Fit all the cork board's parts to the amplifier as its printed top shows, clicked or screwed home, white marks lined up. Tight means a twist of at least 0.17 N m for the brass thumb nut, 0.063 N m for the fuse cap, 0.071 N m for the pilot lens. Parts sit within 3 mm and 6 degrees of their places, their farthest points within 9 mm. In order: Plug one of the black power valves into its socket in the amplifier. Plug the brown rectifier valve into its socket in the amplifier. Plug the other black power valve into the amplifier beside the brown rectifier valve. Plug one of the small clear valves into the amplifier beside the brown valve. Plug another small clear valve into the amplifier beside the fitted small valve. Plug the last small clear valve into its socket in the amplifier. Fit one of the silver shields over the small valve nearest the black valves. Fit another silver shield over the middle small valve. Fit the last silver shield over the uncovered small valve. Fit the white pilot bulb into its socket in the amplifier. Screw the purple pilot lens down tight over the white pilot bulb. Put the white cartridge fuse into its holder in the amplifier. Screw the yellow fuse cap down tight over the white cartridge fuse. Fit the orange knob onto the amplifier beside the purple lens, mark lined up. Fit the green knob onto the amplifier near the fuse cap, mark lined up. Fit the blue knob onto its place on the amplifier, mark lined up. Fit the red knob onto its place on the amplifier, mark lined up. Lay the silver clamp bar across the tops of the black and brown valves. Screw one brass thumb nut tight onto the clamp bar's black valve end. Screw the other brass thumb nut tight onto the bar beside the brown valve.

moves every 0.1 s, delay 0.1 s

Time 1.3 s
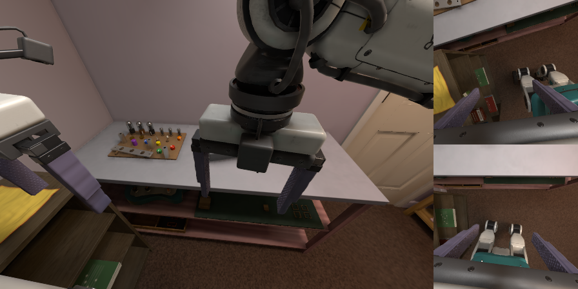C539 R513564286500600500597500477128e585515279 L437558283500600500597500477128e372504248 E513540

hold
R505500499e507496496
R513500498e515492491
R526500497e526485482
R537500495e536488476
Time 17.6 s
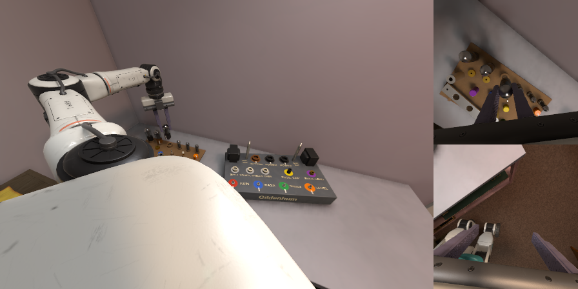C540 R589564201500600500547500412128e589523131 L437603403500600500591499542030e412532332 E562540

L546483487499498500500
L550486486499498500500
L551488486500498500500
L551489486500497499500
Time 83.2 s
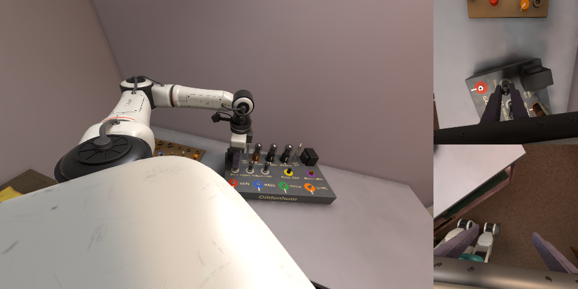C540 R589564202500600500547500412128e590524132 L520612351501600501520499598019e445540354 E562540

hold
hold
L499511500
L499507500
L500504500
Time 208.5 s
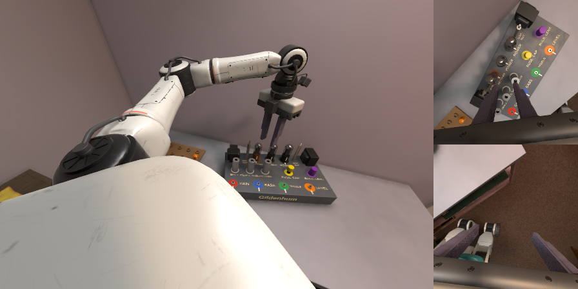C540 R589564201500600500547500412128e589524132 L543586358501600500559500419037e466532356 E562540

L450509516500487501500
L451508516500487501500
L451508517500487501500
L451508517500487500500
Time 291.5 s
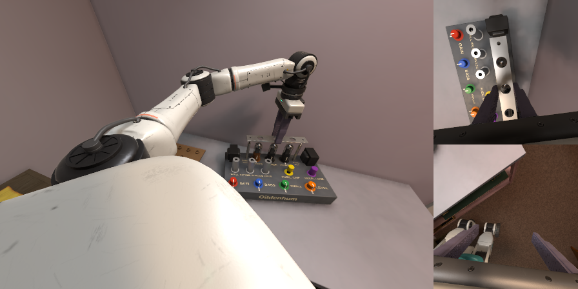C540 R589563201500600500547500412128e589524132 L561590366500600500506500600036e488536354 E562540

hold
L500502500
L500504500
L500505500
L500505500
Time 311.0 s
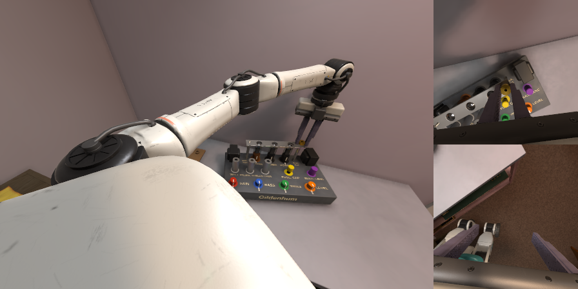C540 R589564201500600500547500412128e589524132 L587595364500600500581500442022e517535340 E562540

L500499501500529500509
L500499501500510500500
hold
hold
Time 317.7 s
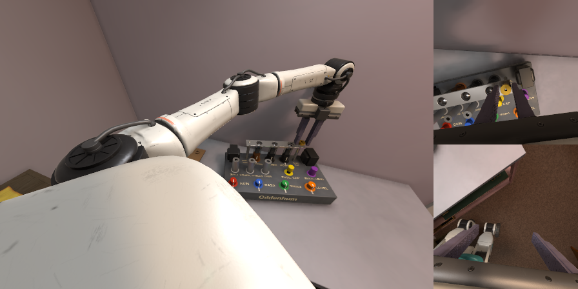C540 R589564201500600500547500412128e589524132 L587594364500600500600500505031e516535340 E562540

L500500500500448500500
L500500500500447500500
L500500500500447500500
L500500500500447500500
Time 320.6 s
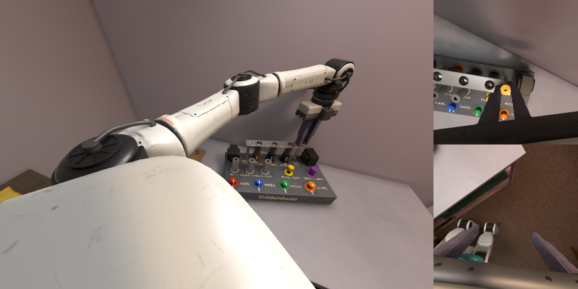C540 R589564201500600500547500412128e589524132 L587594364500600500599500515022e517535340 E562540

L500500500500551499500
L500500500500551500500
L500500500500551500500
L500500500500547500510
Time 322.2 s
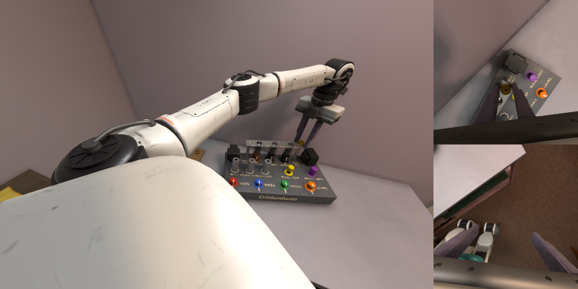C540 R589564201500600500547500412128e589524131 L587594364500600500561500421031e517535340 E562540

L500500500500449500500
L500500500500447500500
L500500500500447500500
L500500500500448500500
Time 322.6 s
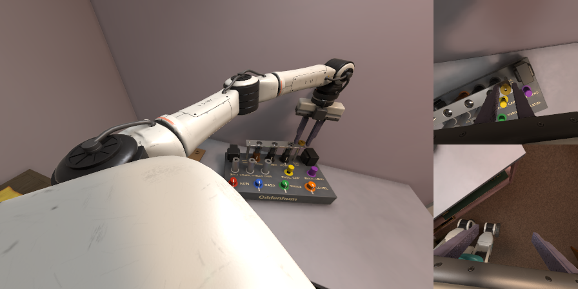C540 R589564201500600500547500412128e589524132 L587594364500600500599500485031e517535340 E562540

L500500500500448500500
L500500500500447500500
L500500500500447500500
L500500500500447500500
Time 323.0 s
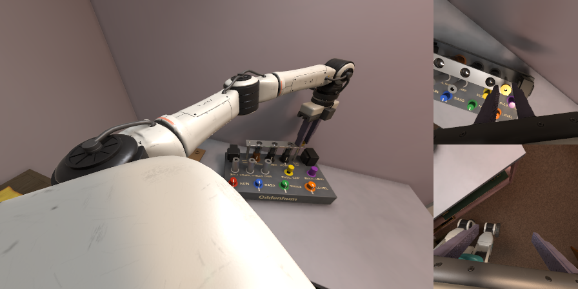C540 R589564201500600500547500412128e589524132 L587594364500600500579500561031e517535340 E562540

L500500500500448500500
L500500500500448500500
L500500500500447500500
L500500500500447500500
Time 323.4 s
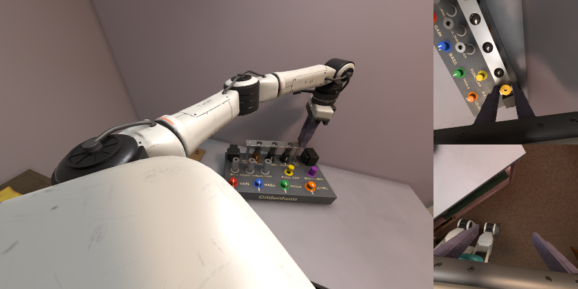C540 R589564201500600500547500412128e589524132 L587594364500600500512500599031e517535340 E562540

L500500500500447500500
L500500500500451500469
L500500500500468500500
L500500500500486500500
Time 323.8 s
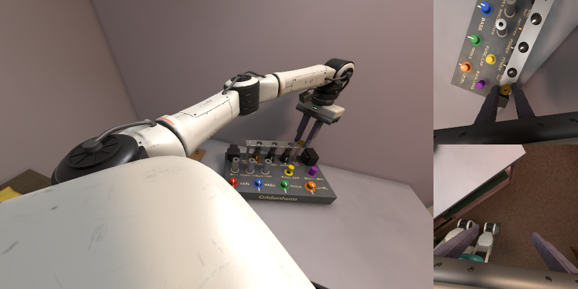C540 R589564201500600500547500412128e589524131 L587594364500600500446500584031e517535340 E562540

hold
hold
hold
hold
L500500500500508500500
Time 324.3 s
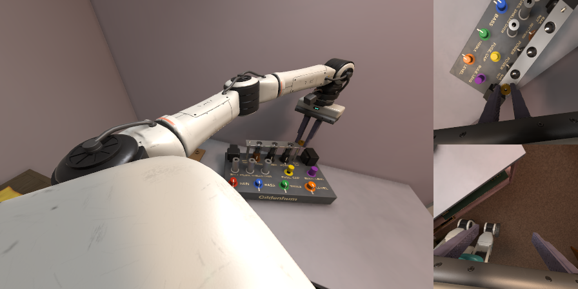C540 R589564201500600500547500412128e589524132 L587594364500600500436500577022e517535340 E562540

L500501500500518500500
L500501500500532500500
L500501500500544500500
L500501500500549500500
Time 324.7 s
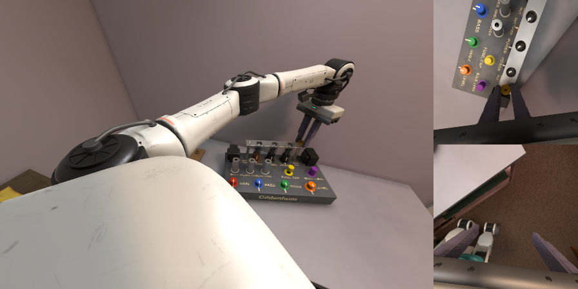C540 R589564201500600500547500412128e589524132 L587594364500600500477500597022e517535340 E562540

L500501500500551500500
L500501500500551499500
L500501500500551499500
L500501500500551500500
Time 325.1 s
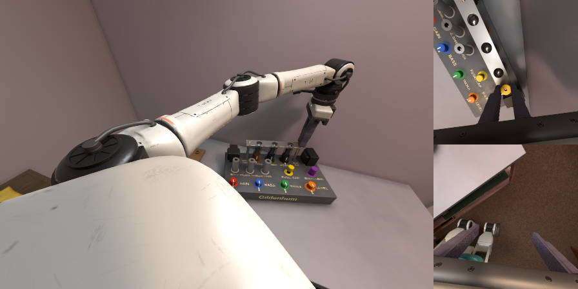C540 R589564201500600500547500412128e589524132 L587594364500600500552500586022e516535340 E562540

L500501500500551500500
L500501500500551500500
L500501501500551500500
L500501501500551500500
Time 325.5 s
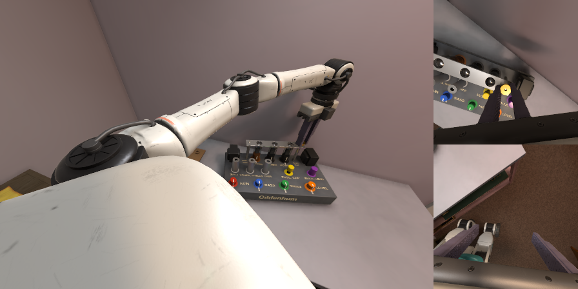C540 R589564201500600500547500412128e589524132 L587594364500600500597500525022e517535340 E562540

L500501501500551500500
L500501500500551500500
L500501500500551500500
L500501500500551500500
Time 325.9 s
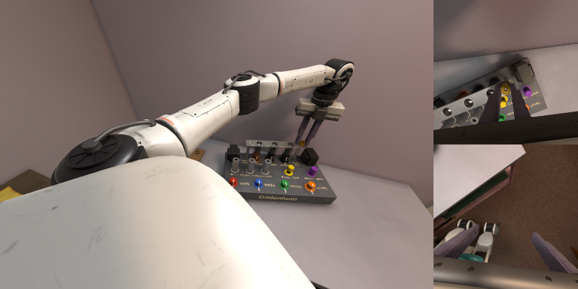C540 R589564201500600500547500412128e589524132 L587595364500600500586500450022e517535340 E562540

L500500501500547499510
L500500501500529499509
L500500500500510500500
hold
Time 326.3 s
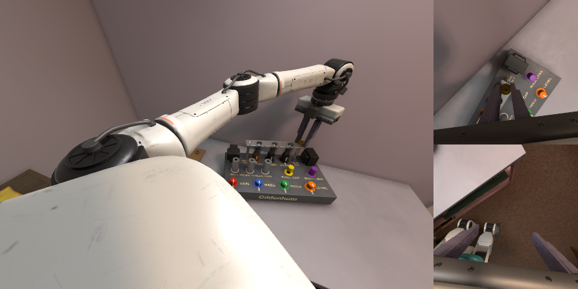C540 R589564201500600500547500412128e589524132 L587595364500600500556500417022e516535340 E562540

hold
hold
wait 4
L500500500500497500500
L500500500500478500500
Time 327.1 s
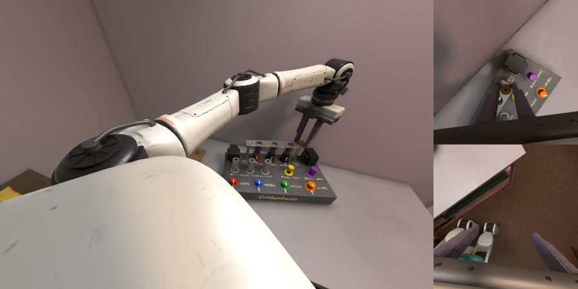C540 R589564201500600500547500412128e589524131 L587595364500600500556500417031e517535340 E562540

L500500500500458500500
L500500500500449500500
L500500500500447500500
L500500500500447500500
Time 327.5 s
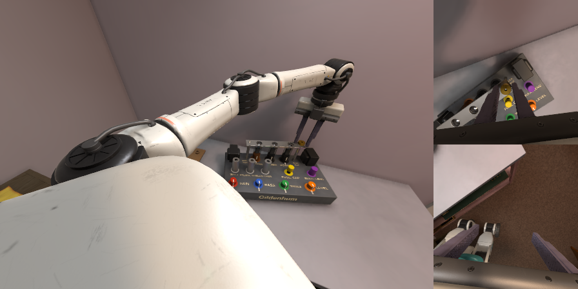C540 R589564201500600500547500412128e589524131 L587594364500600500594500466031e516535340 E562540

L500500500500448500500
L500500500500448500500
L500500500500447500500
L500500500500447500500
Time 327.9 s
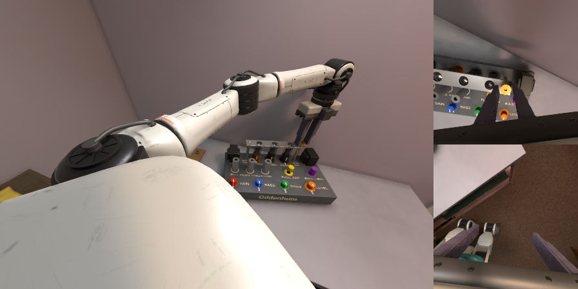C540 R589564201500600500547500412128e589524132 L587594364500600500590500543031e516535340 E562540

L500501500500447500500
L500501500500447500500
L500500500500448500500
L500500500500448500500
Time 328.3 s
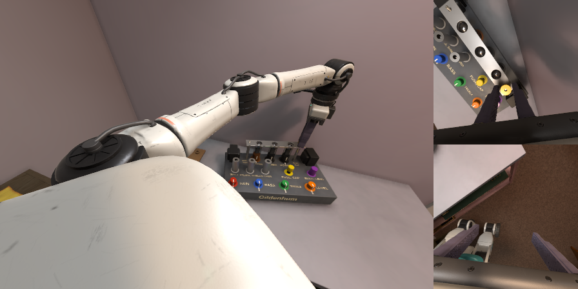C540 R589564201500600500547500412128e589524131 L587595364500600500540500592031e516535340 E562540

L500500500500447500500
L500500500500447500500
L500500500500451500469
L500500500500468500500
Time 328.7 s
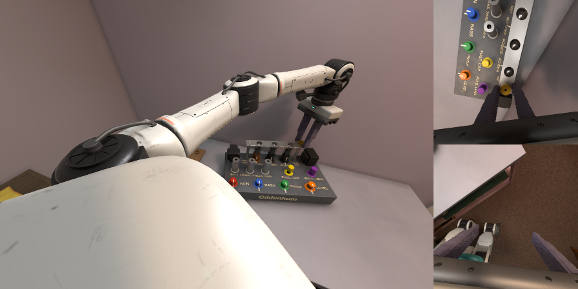C540 R589564201500600500547500412128e589524131 L587595364500600500454500589031e517535340 E562540

L500500500500486500500
hold
hold
L500500500500500500500
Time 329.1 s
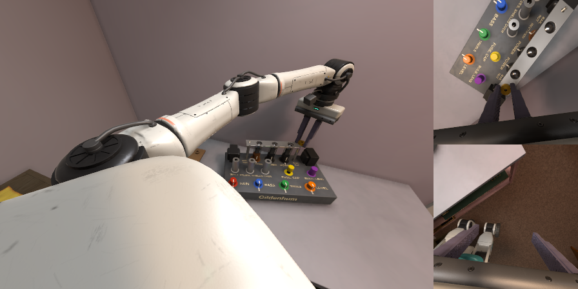C540 R589564201500600500547500412128e589524132 L587595364500600500436500577022e517535340 E562540

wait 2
L500500500500508500500
L500500500500518500500
L500501500500532500500
L500501500500544500500
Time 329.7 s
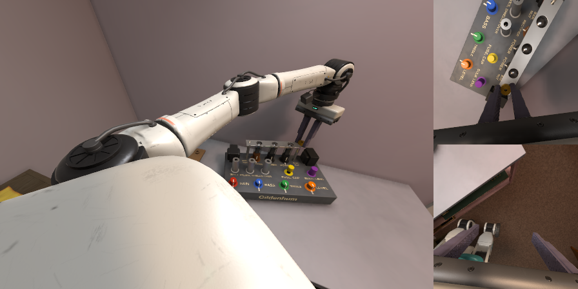C540 R589564201500600500547500412128e589524132 L587595364500600500460500591022e517535340 E562540

L500501500500550500500
L500500500500551500500
L500500500500551500500
L500500500500551500500
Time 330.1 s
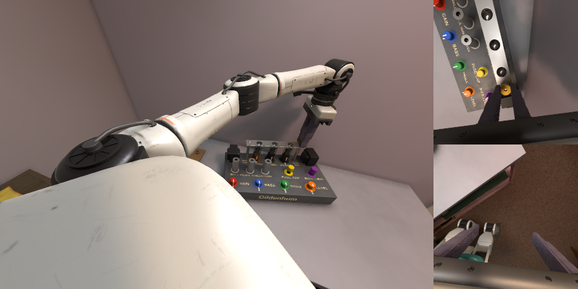C540 R589564201500600500547500412128e589524131 L587595364500600500525500597022e517535340 E562540

L500500500500551500500
L500500500500551500500
L500500500500551500500
L500500500500551500500
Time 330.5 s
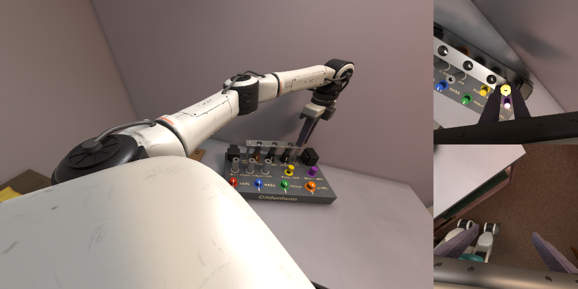C540 R589564201500600500547500412128e589524131 L587595364500600500590500543022e516535340 E562540

L500500500500551500500
L500500500500551500500
L500500500500551500500
L500500500500550500500
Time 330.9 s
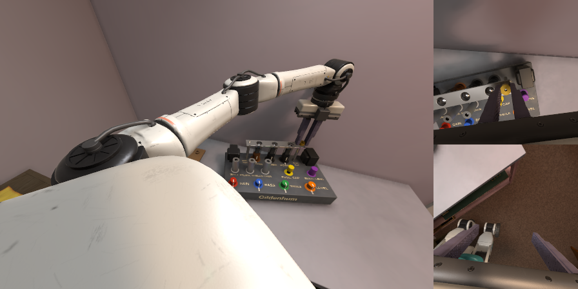C540 R589564201500600500547500412128e589524132 L587595364500600500594500467022e516535340 E562540

L500500500500550500500
L500500500500548500510
L500500500500530500509
L500500500500510500500
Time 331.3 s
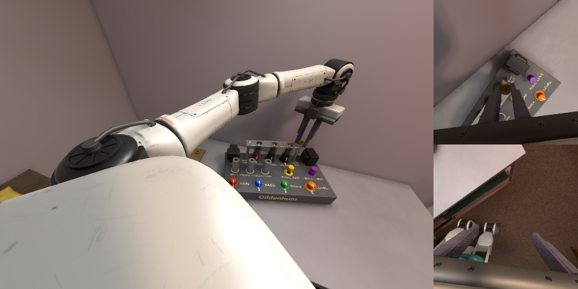C540 R589564201500600500547500412128e589524132 L587595364500600500558500419022e516535340 E562540

hold
hold
hold
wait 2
L500500500500496500500
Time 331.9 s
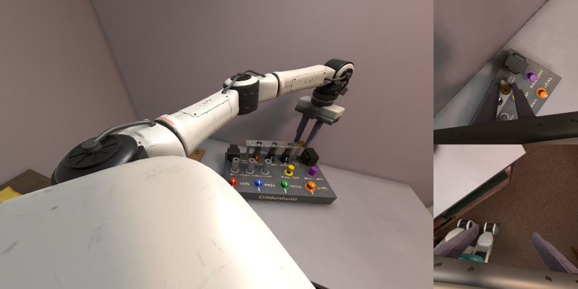C540 R589564201500600500547500412128e589524131 L587595364500600500556500417031e516535340 E562540

L500500500500478500500
L500500500500458500500
L500500500500449500500
L500500500500448500500
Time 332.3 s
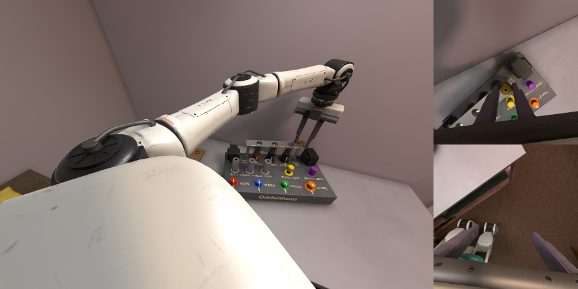C540 R589564201500600500547500412128e589524132 L587595364500600500590500456031e516535340 E562540

L500500500500448500500
L500500500500447500500
L500500500500447500500
L500500500500447500500
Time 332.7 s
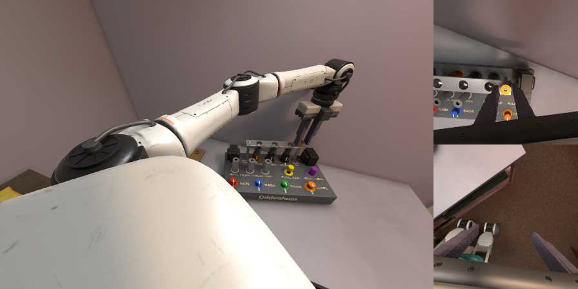C540 R589564201500600500547500412128e589524132 L587595364500600500597500525031e516535340 E562540

L500500500500447500500
L500500500500448500500
L500500500500448500500
L500500500500447499500
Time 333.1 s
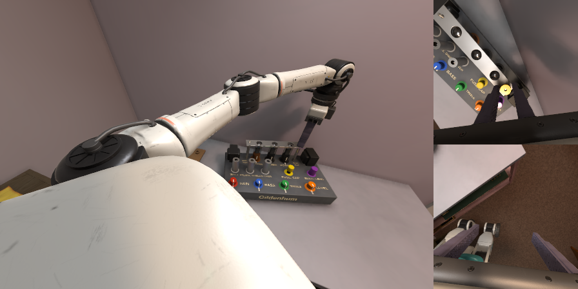C540 R589564201500600500547500412128e589524132 L587595364500600500550500587031e517535340 E562540

L500500500500447499500
L500500500500447500500
L500500500499448500500
L500500500500451500469
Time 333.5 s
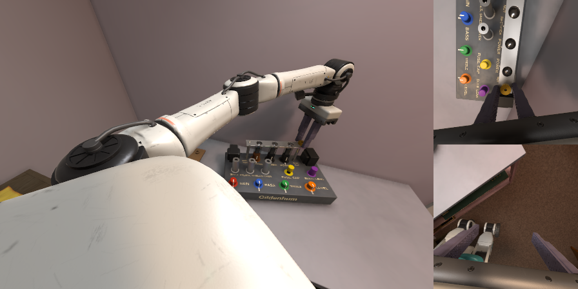C540 R589564201500600500547500412128e589524131 L587595364500600500472500596031e516535340 E562540

L500500500500467500500
L500500500500486500500
hold
hold
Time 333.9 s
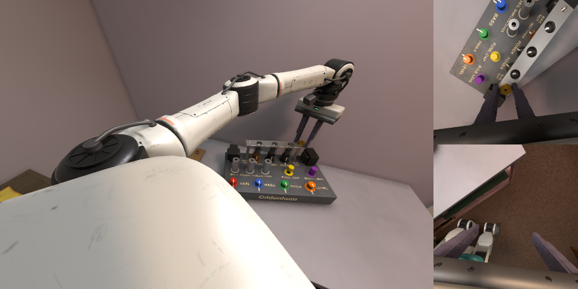C540 R589564201500600500547500412128e589524132 L587595364500600500436500577023e516535340 E562540

L500500500
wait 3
L500500500500508500500
L500501500500518500500
L500501500500532500500
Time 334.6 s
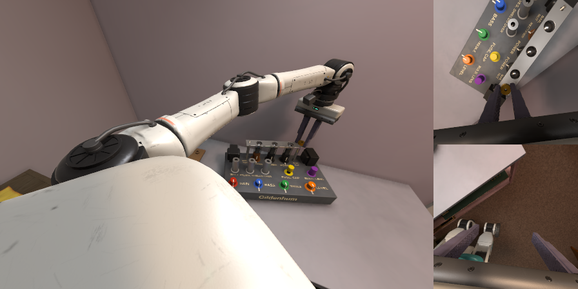C540 R589564201500600500547500412128e589524132 L587595364500600500440500580022e516535340 E562540

L500501500500544500500
L500501500500549500500
L500501500500551500500
L500501500500551500500
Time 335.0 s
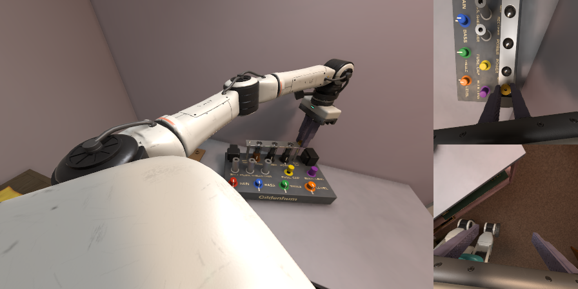C540 R589564201500600500547500412128e589524132 L587595364500600500506500600022e517535340 E562540

L500500500500551500500
L500500500500551500500
L500500500500551500500
L500500501500551500500
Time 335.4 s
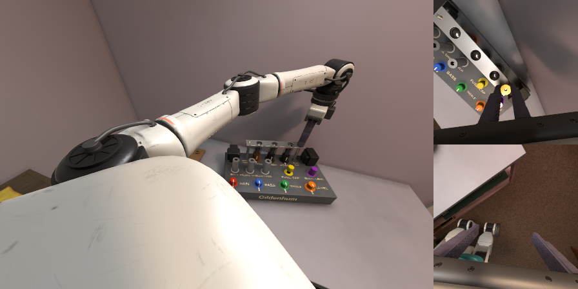C540 R589564201500600500547500412128e589524132 L587595364500600500574500568022e517535340 E562540

L500500501500552499500
L500500500500553499500
L500500500500553500500
L500500500501552500500
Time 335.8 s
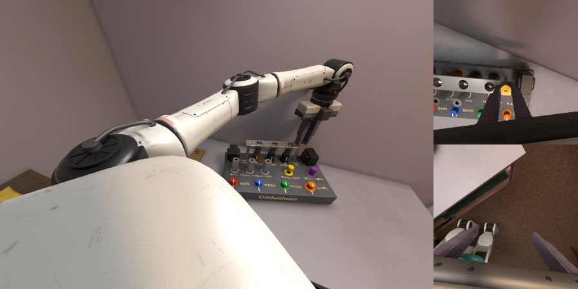C540 R589564201500600500547500412128e589524131 L587595364500600500600500497024e517535340 E562540

L500500500500552500500
L500500500500552500500
L500500499500549500500
L500500500500531500500
